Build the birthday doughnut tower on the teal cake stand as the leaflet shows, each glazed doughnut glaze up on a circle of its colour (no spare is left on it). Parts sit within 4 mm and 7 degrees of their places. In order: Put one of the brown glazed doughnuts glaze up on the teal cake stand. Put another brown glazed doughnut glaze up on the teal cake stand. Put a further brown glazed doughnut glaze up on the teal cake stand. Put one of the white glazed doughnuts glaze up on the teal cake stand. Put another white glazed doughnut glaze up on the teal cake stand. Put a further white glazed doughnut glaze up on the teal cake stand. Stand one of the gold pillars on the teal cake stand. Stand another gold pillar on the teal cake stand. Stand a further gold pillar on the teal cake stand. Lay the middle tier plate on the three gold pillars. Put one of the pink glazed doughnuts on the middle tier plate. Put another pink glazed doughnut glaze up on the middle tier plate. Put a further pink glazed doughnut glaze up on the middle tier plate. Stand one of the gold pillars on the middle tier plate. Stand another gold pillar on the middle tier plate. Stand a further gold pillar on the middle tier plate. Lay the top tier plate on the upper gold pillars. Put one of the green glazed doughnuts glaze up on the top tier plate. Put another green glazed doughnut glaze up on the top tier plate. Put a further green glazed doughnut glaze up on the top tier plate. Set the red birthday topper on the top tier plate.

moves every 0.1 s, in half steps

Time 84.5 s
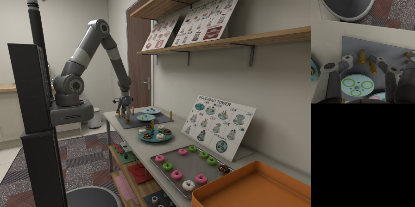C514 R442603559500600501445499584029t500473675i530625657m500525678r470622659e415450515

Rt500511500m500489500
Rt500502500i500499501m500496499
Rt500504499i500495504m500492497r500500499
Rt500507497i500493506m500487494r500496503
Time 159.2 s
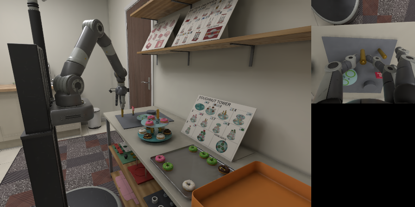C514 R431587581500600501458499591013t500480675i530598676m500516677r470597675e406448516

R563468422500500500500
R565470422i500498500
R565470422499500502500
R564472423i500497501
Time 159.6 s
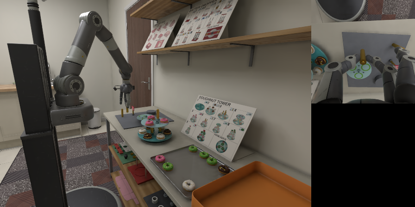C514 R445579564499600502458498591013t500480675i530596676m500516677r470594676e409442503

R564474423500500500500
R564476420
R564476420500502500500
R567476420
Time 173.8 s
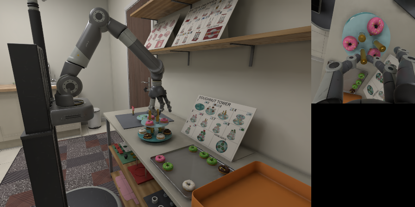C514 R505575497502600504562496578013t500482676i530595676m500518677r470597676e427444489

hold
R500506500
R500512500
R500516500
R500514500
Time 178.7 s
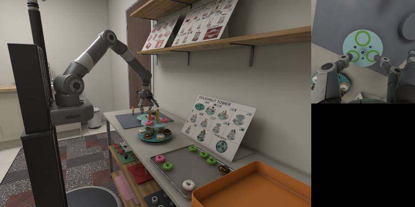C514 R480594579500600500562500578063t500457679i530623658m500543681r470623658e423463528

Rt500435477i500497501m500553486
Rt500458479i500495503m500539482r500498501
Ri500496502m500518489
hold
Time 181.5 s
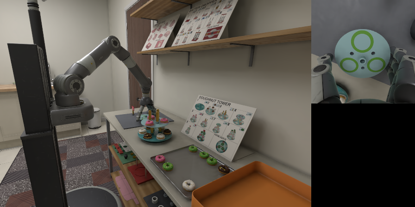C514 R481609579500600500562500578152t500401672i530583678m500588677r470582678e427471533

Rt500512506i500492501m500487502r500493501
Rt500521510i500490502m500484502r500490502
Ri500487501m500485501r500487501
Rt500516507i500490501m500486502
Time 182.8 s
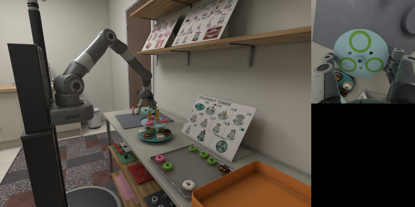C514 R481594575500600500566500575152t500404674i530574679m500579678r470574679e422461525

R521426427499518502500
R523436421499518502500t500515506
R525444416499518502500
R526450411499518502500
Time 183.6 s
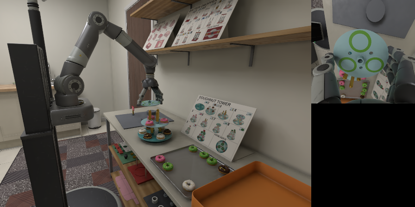C514 R492567536500600501584500554152t500404674i530574679m500579678r470574679e417444502

R529474401499518502500e491484465
R527480402500516500500
R528488405498516499500
R523498414497512500500t500514506r500494501
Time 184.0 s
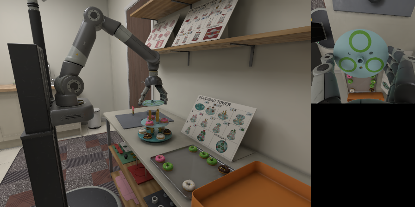C514 R498562514500600501591499542152t500404674i530574679m500579678r470574679e417441494

R517512442499506502500
R511524466
R505530484498502499500
R501530496
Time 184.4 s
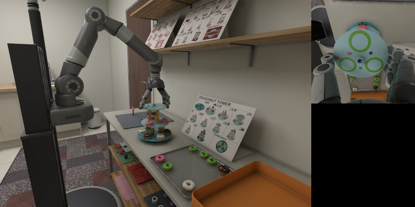C514 R501566505500600500592500539152t500404674i530574679m500579678r470573679e420442493

R499518502
R500506500
Rt500514505
hold
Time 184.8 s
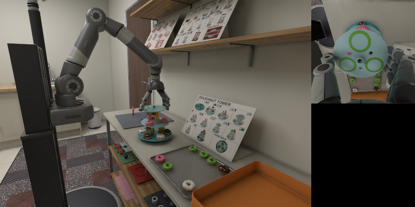C514 R501568505500600500592500539152t500404674i530574679m500579678r470573679e421443494

R500502503
R505508504
R506512505
R506514505
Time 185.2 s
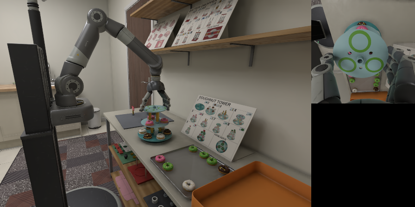C514 R502569506500600500592500539152t500404674i530574679m500579678r470573679e422444495

R505514504
R502514501
R500512500
hold
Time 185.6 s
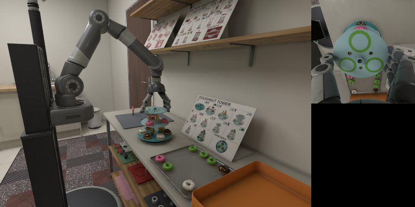C514 R503572506500600500592500539152t500404674i530574679m500579678r470573679e424445496

R498504499
Rt500513506m500486503r500495501
R500502500
Rt500509504i500496501m500490502r500497501
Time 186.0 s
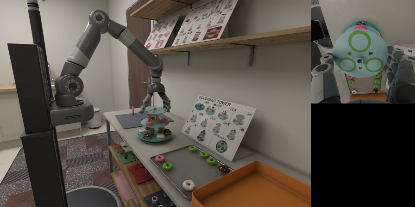C514 R502572506500600500592500539152t500403674i530573679m500578678r470573679e424445496

Rt500503501i500499500m500498500r500499500
Rt500500499i500502500m500502500r500502500
Rt500499499i500503500m500503500r500503500
Rt500497499i500504500m500504500r500504500
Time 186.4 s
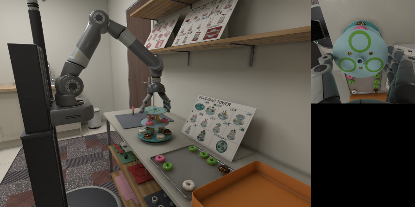C514 R502572506500600500592500539152t500401672i530576679m500581678r470576679e424445496

Rt500496498i500505500m500505500r500505500
Rt500490493i500520495m500516496r500521495
Rt500490493i500522493m500518494r500522493
Rt500495496i500518493m500514494r500518493
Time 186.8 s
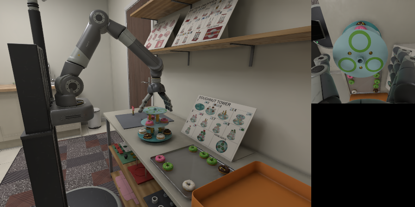C514 R502572506500600500592500539152t500392667i530596674m500597674r470595674e424445496

Rt500501500r500509496
Rt500504502
Rt500503502
R500500500t500502502i500501500
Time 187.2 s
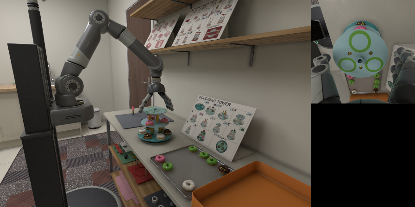C514 R502572506500600500592500539152t500395668i530601671m500601672r470602672e424445496

R500486500
R500468500
R500450500
R500440500
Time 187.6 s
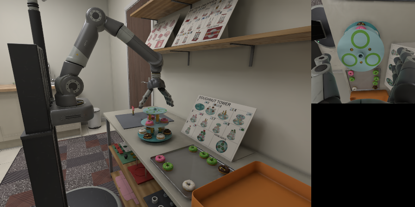C514 R502563506500600500592500539152t500396669i530602672m500601671r470602672e421443494

R500448500
R500466500
R500486500
hold
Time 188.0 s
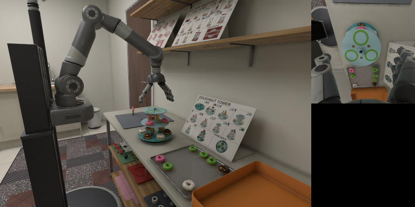C514 R502556506500600500592500539152t500396669i530602672m500601671r470602672e417441491

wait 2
Rt500502501i500504498m500498501r500504498
Rt500506504i500510495m500494504r500512493
Rt500509506i500517490m500491506r500514492
Rt500509506i500519487m500491506r500517489
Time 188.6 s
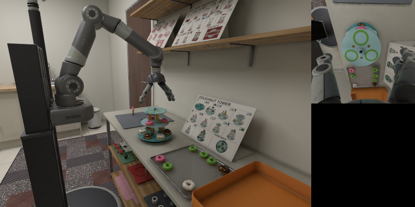C514 R502557506500600500592500539152t500400672i530611667m500597675r470611666e417441491

Rt500507504r500510493
Rr500508494
Rr500504496
Rm500499500
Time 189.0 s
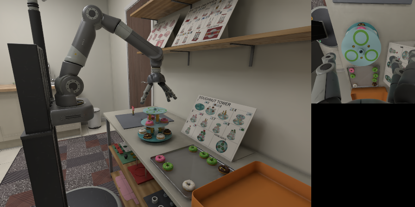C514 R502557506500600500592500539152t500407676i530624657m500591678r470623658e417441491

R501504496t500505500m500494500
R503508482t500512500m500488500
R508514463500504500500m500489499r500501500
R512524436500512500500t500510499m500490499
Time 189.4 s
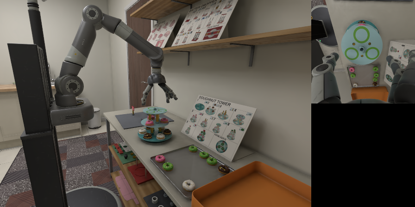C514 R503558502500600500592500538139t500417677i530624657m500580679r470625656e418441490

R515532415500520500500t500508499m500490499
R516538404500528500500t500507499m500488500
R519540401500532500500t500506500m500488500
R517542399500534500500t500507500m500487500e538514497
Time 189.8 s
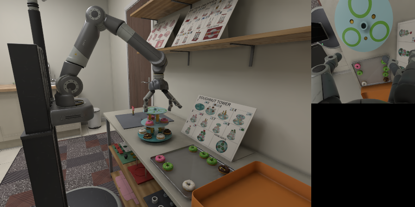C514 R507566482499600500598500519118t500425676i530624657m500566678r470625657e425443488

R518542398500534500500t500508500m500488500e539518495
R517542399500532500500t500508500m500488500e544520489
R517544399498532499500t500509499m500488500
R519546401500532497500t500509500m500488500
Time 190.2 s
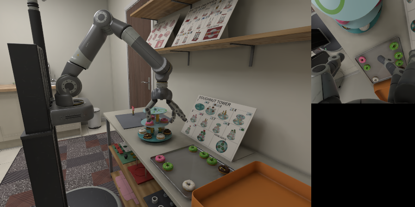C514 R511575459499600500600501494095t500434676i530624657m500552678r470625657e436448486

R517548402500534497500t500509500m500488500
R517550402498534499500t500510500m500495500
R518554405498532499500t500510500m500495500
R515558408500532500500t500510500
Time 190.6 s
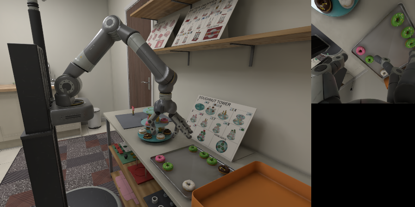C514 R514584440499600500596501471076t500443676i530624657m500542678r470625657e450457480

R514560410500532500500t500511500
R514564420500528497500t500511500
R510566437500522497500t500502500i500498502m500494500r500498501
R507556462498514499500t500503500i500501500m500499500r500499500
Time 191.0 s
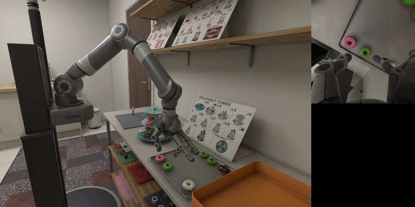C514 R517599420499600501586502449061t500455676i530624657m500539678r470624658e462469471

R505540484t500502500i500500501m500498500
R501520496t500505499i500496504m500497499r500497503
Rt500503500i500499500m500502500r500502499
Rt500502500i500501499
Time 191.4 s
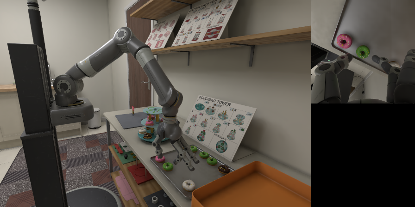C514 R518604417499600501585501447056t500457676i530621660m500536678r470623659e464472469

R500502503i500504496
hold
hold
R500508500i500505496
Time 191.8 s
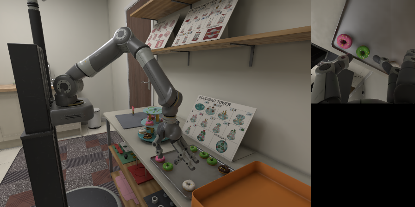C514 R518604418499600500585501447058t500458676i530621660m500539678r470625657e464472470

R502518501500502497500
R502530501i500503497
R499538502e512518501
R500536500
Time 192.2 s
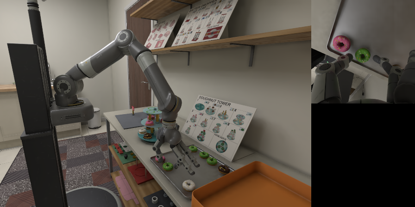C514 R518610418500600500584500446058t500458676i530625656m500539678r470625657e466475469

R500530500
R498520499
hold
hold
Rt500505500m500495500
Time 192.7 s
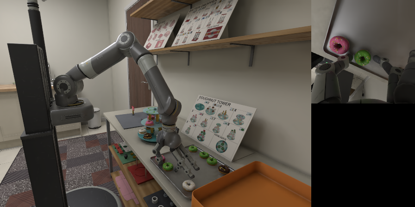C514 R518614418501600500584500446058t500458676i530625656m500539678r470625657e468478469

Rt500503500m500498500
Ri500496503m500495499r500498502
Rt500503499i500493506m500496499r500495504
Rt500503499i500493506m500496499r500494505
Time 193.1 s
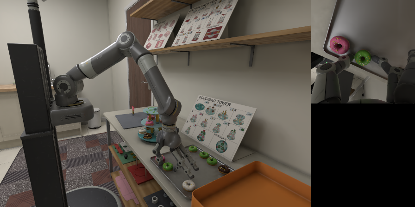C514 R518614418500600500584500446051t500460676i530622659m500535677r470623659e468478469

Rt500503500i500494505m500497500r500495504
Rt500503500i500492506r500493505
Rm500498500
R500498500t500503500m500498500r500494504
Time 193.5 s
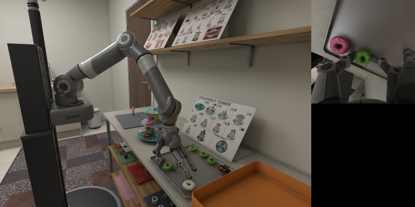C514 R518614418501600500584500446046t500463675i530614665m500533677r470616664e468478469

R502486501i500497502m500497500r500496503
R500468503t500503500
R496446512m500497500
R490430525t500503500r500499501
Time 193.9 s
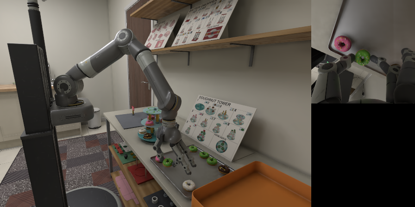C514 R518609418501600500584499446042t500465675i530611668m500531677r470612667e465473470

R486426547m500497500
R482430562t500503500
R479434573m500497500
R477438576t500503500
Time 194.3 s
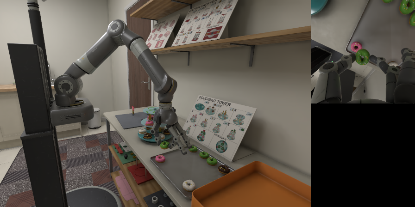C514 R514591431501600500584499446037t500468675i530611668m500528678r470611668e453460479

R475444579m500497500
R475448582t500503500e436458544
R474450583i500501499r500501499e435462541
R475452584i500503498r500502498
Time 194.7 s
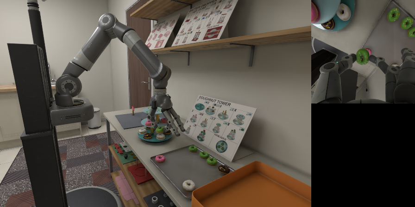C514 R509580447502600500584499446034t500470676i530611668m500527678r470611668e439451488

R474454586i500504497r500504497
R473456588i500505496r500505496
R474458589i500505496m500499500r500505496
R474460589i500505497r500505496
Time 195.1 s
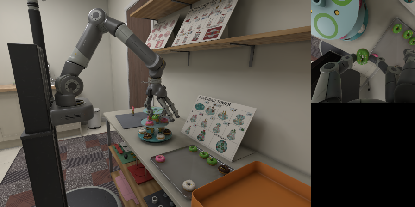C514 R503568468501600500584499446033t500470676i530616664m500527678r470616664e424444493

R474464589i500504497r500504497
R473468588r500503498
R474476583i500502498m500499500r500503498
R478484574
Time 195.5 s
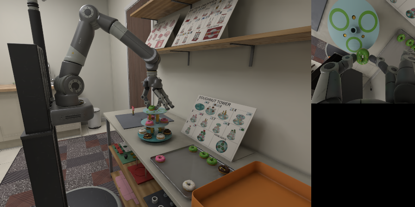C514 R497560488501600500584499446033t500471676i530616664m500527678r470620661e412439493

R485498552i500507494
R491508531
R495508514
hold
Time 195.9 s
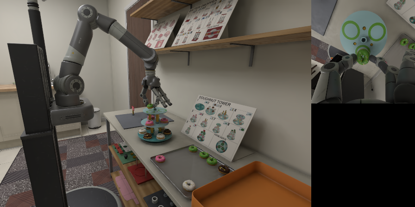C514 R494560495501600500584499446033t500471676i530619662m500527678r470621660e410439494

R500502500r500501499
hold
hold
R500504500
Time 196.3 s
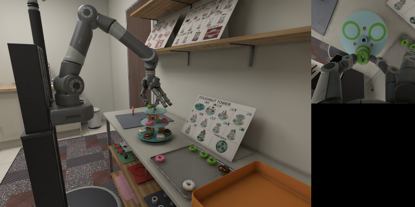C514 R494560495501600500584500446033t500471676i530620661m500527678r470622659e410439494

R500516500
R501530498
R501536498
R500532500
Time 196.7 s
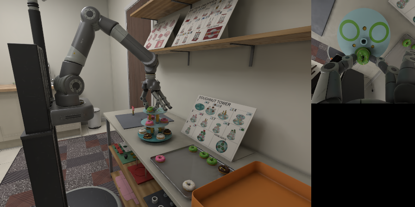C514 R494566495500600500584500446033t500471676i530620661m500527678r470622659e413441497

R500518500
R500508500
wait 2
Ri500505496
Rt500497500m500502500
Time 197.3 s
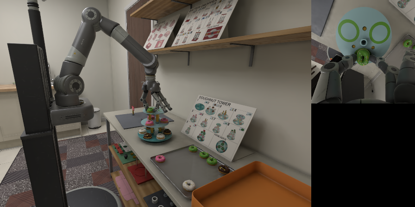C514 R494567495501600500584500446033t500471676i530620661m500527678r470622659e414441498

Rt500492500m500508500r500502499
Rt500488500i500502498m500512500r500502498
Rr500502498
hold
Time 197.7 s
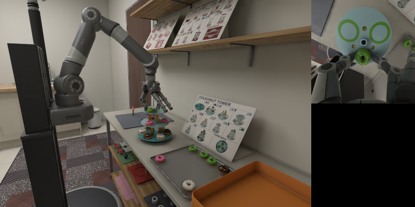C514 R494567495501600500584500446053t500461676i530624657m500537678r470624658e414441498

hold
hold
R500500500
R500486500
R501470498e483492489
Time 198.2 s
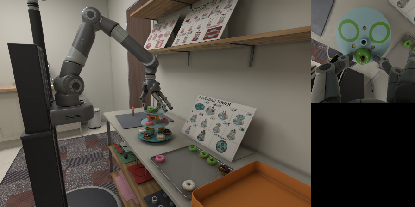C514 R495566495501600500584499446057t500459676i530625657m500539678r470625657e413441497

R509456495502502501500
R523454487499508502500
R546468473499518502500
R565488462500528500500
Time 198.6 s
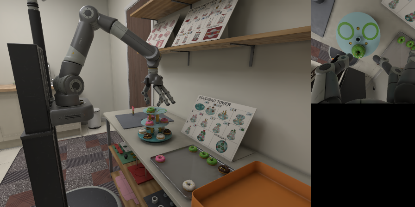C514 R500556492500600500580500440058t500458676i530625657m500539678r470625657e413441496

R575506459500534500500
R574518456500536500500
R571528457500536500500
R570532458501536498500
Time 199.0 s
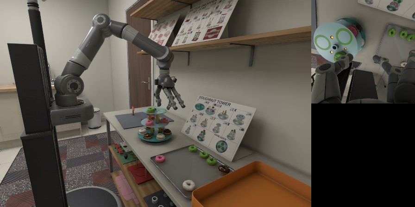C514 R516559483499600500561501421058t500458676i530625657m500539678r470625657e429450502

R570536458500536497500
R566540460500536497500
R565544462500536497500
R564548463500536497500
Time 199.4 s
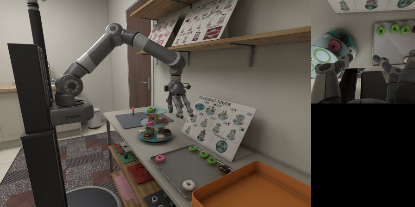C514 R531568474499600500537500407058t500458676i530625657m500539678r470625657e445462504

R561552464500536497500
R560556465501536498500
R557558466500536497500e558568494
R553562467500536497500
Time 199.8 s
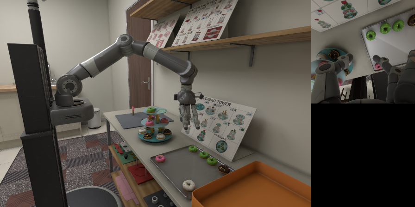C514 R544579465499600500510500400058t500458676i530625657m500539678r470625657e460477502

R548568474500536497500
R542572475500536497500
R534578478500532497500
R527576485500526497500
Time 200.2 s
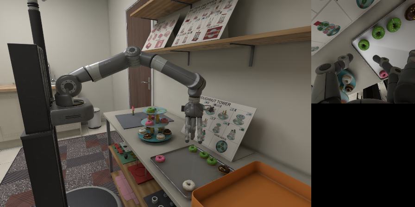C514 R554595460499600500483500401058t500458676i530625657m500539678r470625657e470493499

R516562492500516497500
R507542498500508497500
R500522500
hold
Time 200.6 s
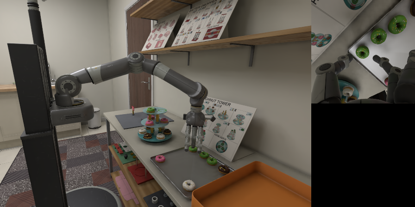C514 R556604459499600500475500403058t500458676i530625657m500539678r470625657e473500498

hold
hold
R500512500t500502500i500499500m500497500r500499501
R499524502t500503500i500495504m500495499r500495504
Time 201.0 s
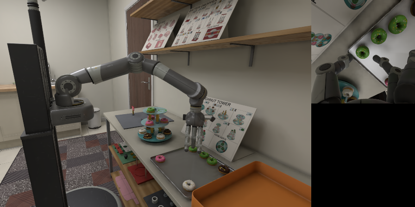C514 R556605459500600500475500403057t500459676i530624657m500539678r470625657e473500498

R499534502500500497500t500501500i500501500m500498500r500500501
R500536500t500501500r500501499
R500532500500500500500
R500526500m500501500
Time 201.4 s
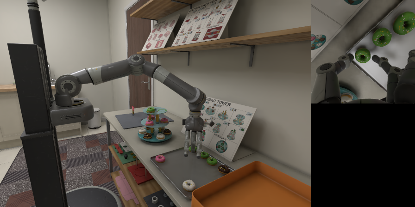C514 R555612459501600500475500403053t500460676i530624657m500537678r470624658e474503498

R500516500
hold
hold
Rt500504500m500496500
Rt500505500m500495500
